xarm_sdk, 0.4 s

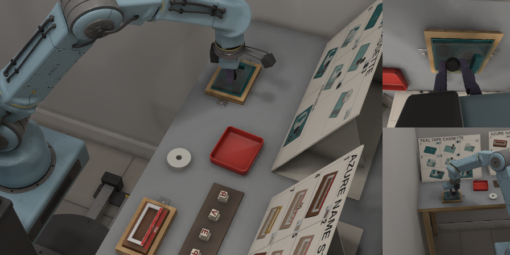R 389 -412 43, 1 -1 -100, 97 25 0, 24. Camera -553 -801 1146, 55 29 -78, 41 -91 -6
arm.set_servo_cartesian([389.5, -411.7, 43.4, 179.9, 0.7, 104.5])
arm.set_gripper_position(282)

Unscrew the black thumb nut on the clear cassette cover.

arm.set_servo_cartesian([389.5, -411.6, 42.4, 179.9, 0.7, 103.7])
arm.set_gripper_position(459)
